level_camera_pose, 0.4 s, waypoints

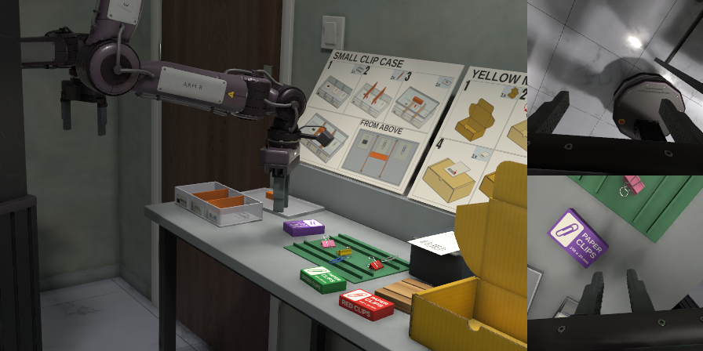R 50 404 1392, 0 100 0, -26 0 -97, 28. L -453 342 1821, 0 100 0, 86 0 -50, 110. Base. Camera 1274, 1 24 97, 100 -4 0
R512601598500600500474500403028 L387586705500600500586500450110 B500500500

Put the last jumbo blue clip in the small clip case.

R527604578500600500519500402028
